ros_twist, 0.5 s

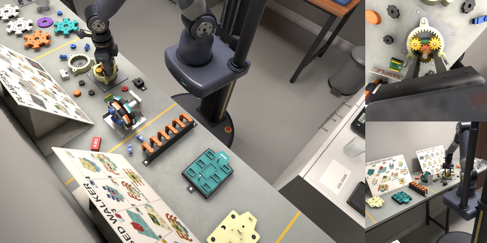R 414 -101 933, 0 0 -100, -61 -79 0, 37. Base. Camera 627 627 1669, -35 -41 -84, -81 58 6

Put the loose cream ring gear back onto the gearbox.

twist: {linear: {x: 0.001, y: -0.001, z: 0.061}, angular: {x: 0.00, y: 0.00, z: 0.00}}
gripper: {position: 0.077}
cmd_vel: {linear: {x: 0.000, y: 0.000}, angular: {z: 0.000}}
